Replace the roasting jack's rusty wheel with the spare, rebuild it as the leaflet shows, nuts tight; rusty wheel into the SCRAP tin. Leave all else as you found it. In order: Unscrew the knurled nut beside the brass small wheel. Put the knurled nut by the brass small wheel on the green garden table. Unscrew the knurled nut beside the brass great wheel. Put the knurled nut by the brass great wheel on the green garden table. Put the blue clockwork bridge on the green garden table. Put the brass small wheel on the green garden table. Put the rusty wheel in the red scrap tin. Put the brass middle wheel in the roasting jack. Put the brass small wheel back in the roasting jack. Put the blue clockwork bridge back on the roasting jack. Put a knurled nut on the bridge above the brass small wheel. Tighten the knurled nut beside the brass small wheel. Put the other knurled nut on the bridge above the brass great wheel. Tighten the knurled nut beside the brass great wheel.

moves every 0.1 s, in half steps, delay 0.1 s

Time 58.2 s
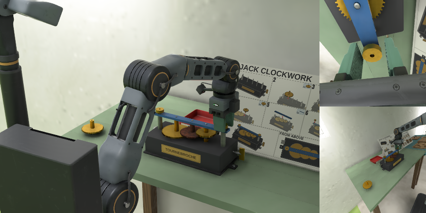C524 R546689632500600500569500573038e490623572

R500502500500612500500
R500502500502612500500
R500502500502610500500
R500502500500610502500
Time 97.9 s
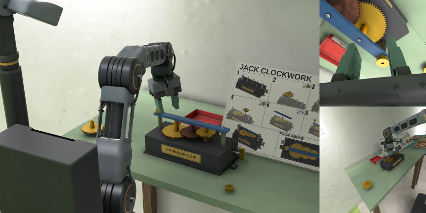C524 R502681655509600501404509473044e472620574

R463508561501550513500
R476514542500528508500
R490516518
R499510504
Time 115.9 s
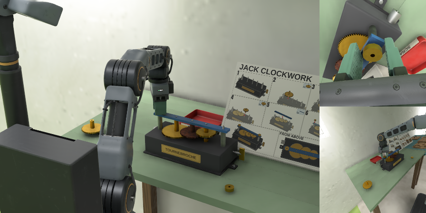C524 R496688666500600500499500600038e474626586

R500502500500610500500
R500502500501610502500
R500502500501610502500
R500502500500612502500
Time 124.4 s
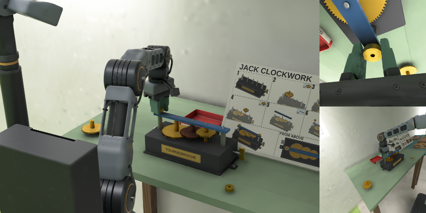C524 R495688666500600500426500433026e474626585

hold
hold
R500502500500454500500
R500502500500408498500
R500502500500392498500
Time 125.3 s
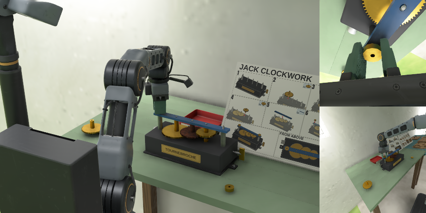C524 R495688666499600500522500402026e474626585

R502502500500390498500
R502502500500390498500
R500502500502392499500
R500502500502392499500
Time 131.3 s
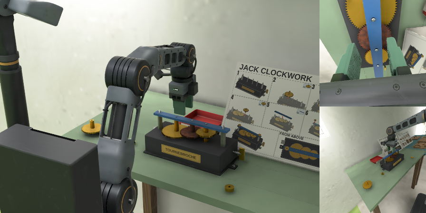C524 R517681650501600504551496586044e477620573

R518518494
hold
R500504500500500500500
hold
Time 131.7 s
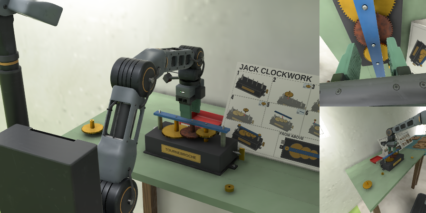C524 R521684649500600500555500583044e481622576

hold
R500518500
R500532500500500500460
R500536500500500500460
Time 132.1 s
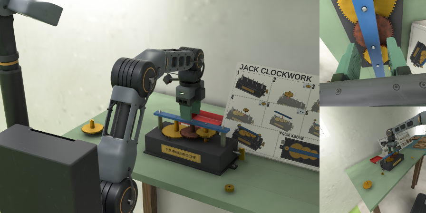C524 R521686649500600500556500583044e481622576

R500528498500500500460
R500518500
R500508500500500500464
hold
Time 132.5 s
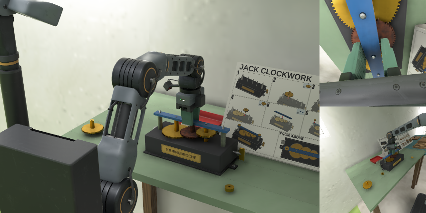C524 R521691649500600500556500583024e481623577

hold
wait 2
R500486500
R498472500
R497460495
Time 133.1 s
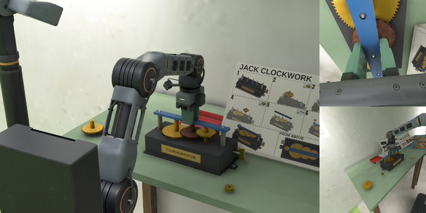C524 R521689649500600499556501583024e481623577

R493458488
R479484468
R465518449
R457546437
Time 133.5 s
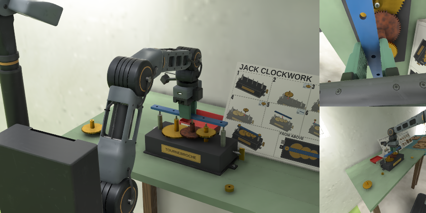C524 R517685644500600500556500583024e479620573

R454562432
R455576436
R457580439
R462584444
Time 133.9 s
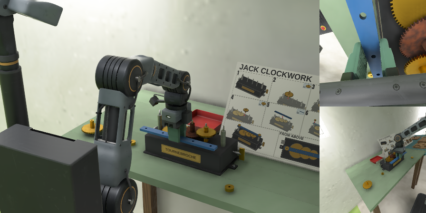C524 R508700630500600500556500583024e473616562

R467586449
R475578466
R486564480
R494544490
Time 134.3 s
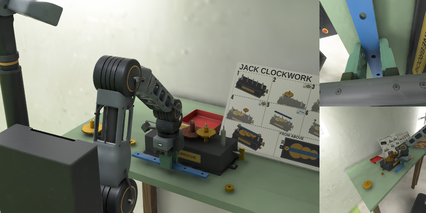C524 R502717620500600500556500583024e472616561

R499528496
hold
R500502500
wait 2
R500504500
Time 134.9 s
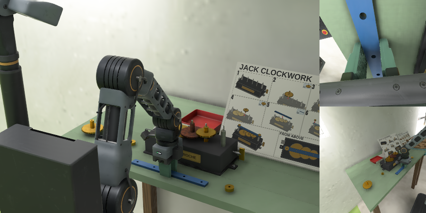C524 R501722620500600500555500583024e473616564

R500506500
hold
hold
R500504500
R500504500500500500520
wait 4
R500502500
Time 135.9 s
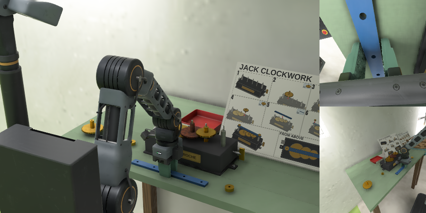C524 R501722620500600500555500583033e473616564

hold
hold
R500498500
R502474500502502500500
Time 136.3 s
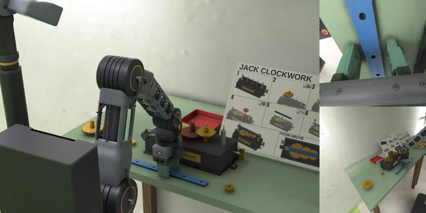C524 R501722620500600499555501583044e473616564

R505448503504510499500
R516426512509538496500
R530414521515568495496
R543418528523584497500
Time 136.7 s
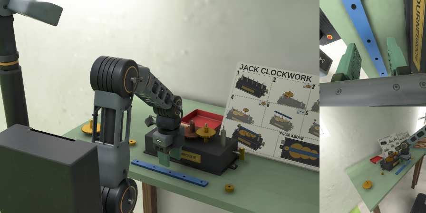C524 R504710621502600505571495570044e470615558

R552428534525590498500
R560438543527590500500
R563444545530590503500
R569452547532590505500
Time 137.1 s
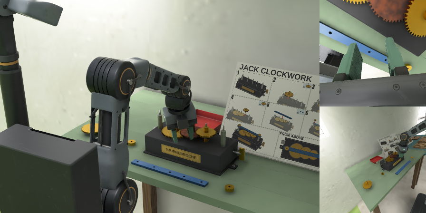C524 R515694630511597520599487509040e469614553

R573460548533586508500
R573474548529572507500
R566488544523554505500
R545502529514532503500
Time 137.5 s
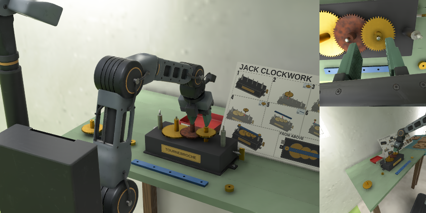C524 R531686640522593531586497450040e473615558

R522512513506512501500
hold
hold
R500504500500500500500
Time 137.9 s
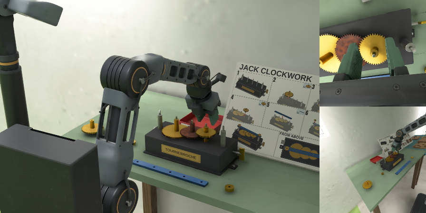C524 R535687643523591533581500442040e476616562

hold
R500506500
R498518500
R498532500500500500460
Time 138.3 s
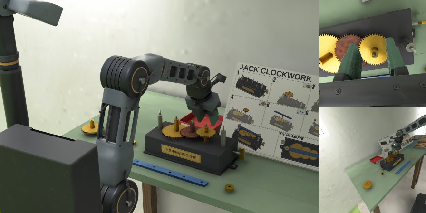C524 R535688643523591533581500442040e476616562

R498536501
R498530500
R500518500
hold
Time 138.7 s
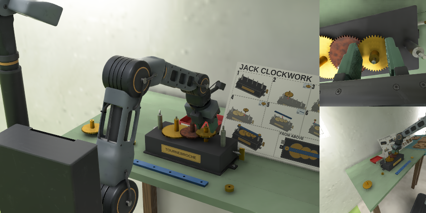C524 R535694643524591533581500442036e477617564

hold
hold
hold
hold
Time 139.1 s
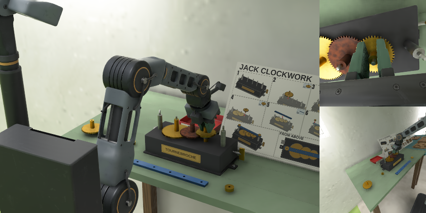C524 R535694643523591533581500442016e478617564

R500482500
R500462500
R498444500
R500436500
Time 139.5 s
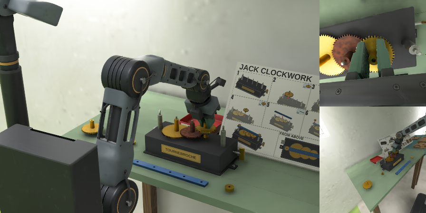C524 R535689643524591533581500441016e477617563

R500434498
R504438493500502500500
R513458470500508500500
R525486444500512500500
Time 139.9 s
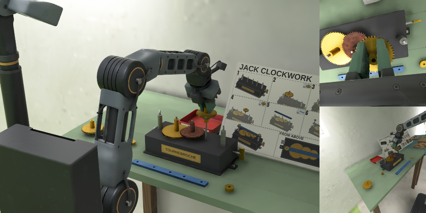C524 R535675642524591533580500440016e475616560

R532516425500516500500
R536538416500520500500
R540552417500522500500
R546562424498522500500
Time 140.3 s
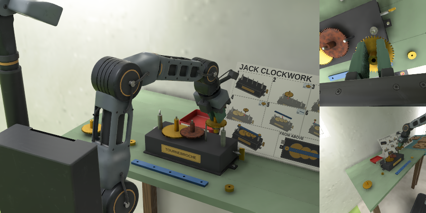C524 R543680626528591530572501430016e472614553

R555570441498520500500
R561576457498518500500
R562582471500516500500
R557584482500512500500
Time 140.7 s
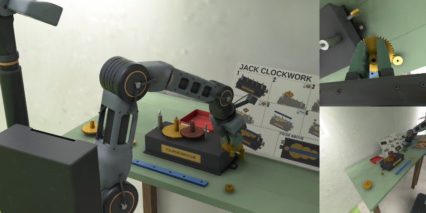C524 R555695614532592525561500421016e476615554

R541576491500508498500
R523562497
R508544500500502500500
R502528500
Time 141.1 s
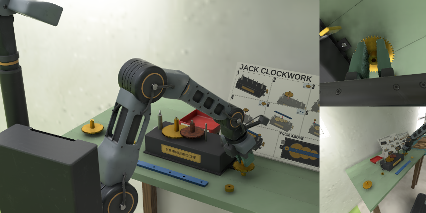C524 R562710612533591523557500418016e487619560

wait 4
R500504500500500500525
hold
hold
hold
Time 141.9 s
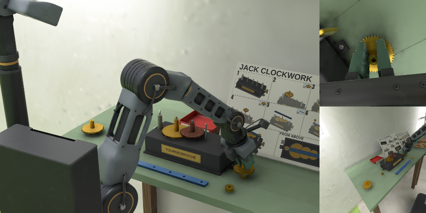C524 R563712613534591523557500418016e488619561

R500502500
hold
hold
hold
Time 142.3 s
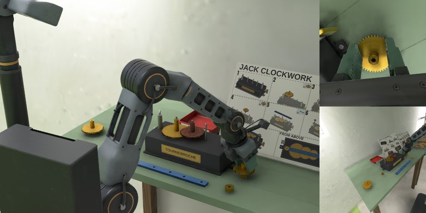C524 R562712612533591523557500418041e488619561

R500498500
R496478499
R488456497500498500500
R466440506500494500500
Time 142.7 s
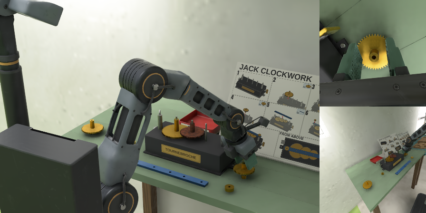C524 R562708612533591523557500418041e487619561

R445432518500488498500
R430434529501484496500
R424442538503480497500
R423450550503478497500
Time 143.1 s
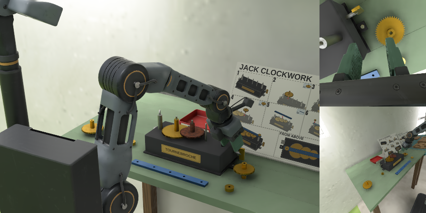C524 R549694616533590527564500423041e476615554

R426456561505476497500
R435462575505474497500
R443470585505474497500
R450482593504476499500
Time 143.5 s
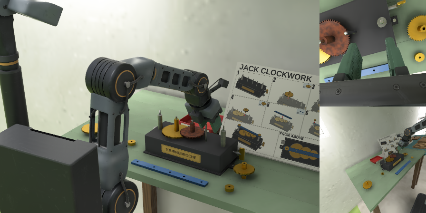C524 R534684630530588536577500436041e469614551

R456494594504476499500
R465516582502480499500
R473534562502486499500
R486536536
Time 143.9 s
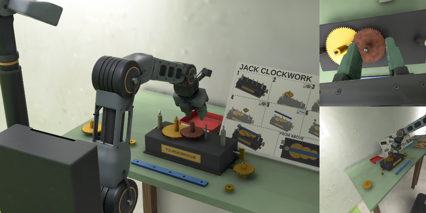C524 R525685648525588541586499449041e472615558

R495526513
hold
R500506500
hold
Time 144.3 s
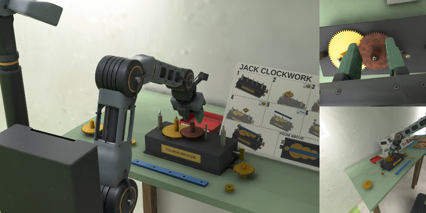C524 R524689651525587543587500450041e473616561

hold
R500518500
R500534500500498500460
R500538500
R500530500
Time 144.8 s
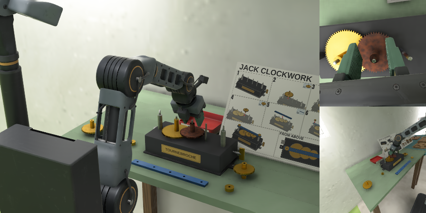C524 R524692651524587543587500451041e474616563

R500518500
hold
hold
hold
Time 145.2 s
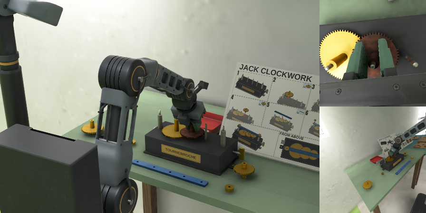C524 R524696651524587543587500451016e475617564

hold
hold
R500482500
R500462500
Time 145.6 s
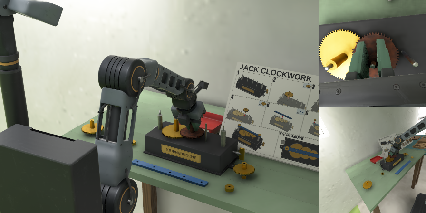C524 R524696651524587543587500451016e475617564

R500446498
R500438500
R500432500
R501436506
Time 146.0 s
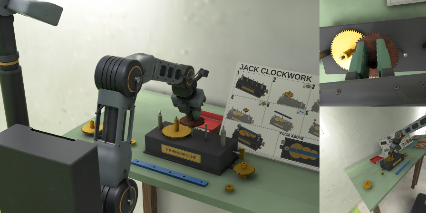C524 R524684651524587543587500451016e473616561

R507458532500498500500
R515484561500496500500
R522510583500496500500
R524526592502496500500
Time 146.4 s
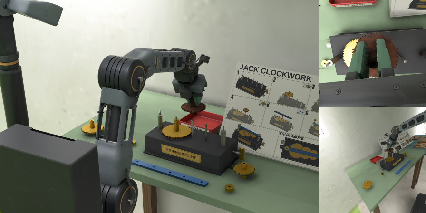C524 R526676660523587543588500453016e474617564

R523536596502494500500
R523542596
R524546594500496498500
R524550592502496499500
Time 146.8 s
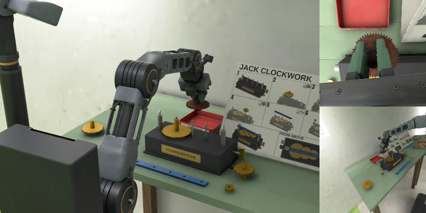C524 R531684681522587543589500455016e483626583

R523554589502496500500
R521556585502496500500
R518556574
R515552559500498498500
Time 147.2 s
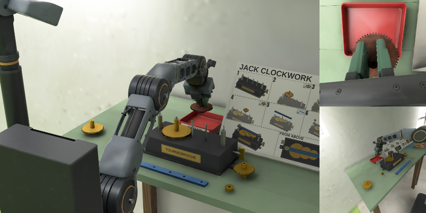C524 R536695700520587544591501458016e489643600

R510538535500498498500
R504524517
R501508504
hold
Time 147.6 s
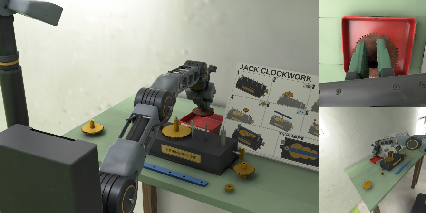C524 R537702707520587545591500459016e492657608

hold
hold
hold
R500516500
R499532498
